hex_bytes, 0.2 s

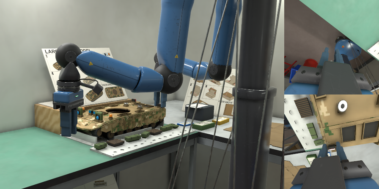R 97 335 1742, 0 100 0, -74 0 68, 31. L -210 290 1046, 0 100 0, 31 0 95, 22. Base. Camera 444, 0 16 99, 100 -3 0

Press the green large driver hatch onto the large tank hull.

8017F97FD800800800AC5800800800800800800C41800800800
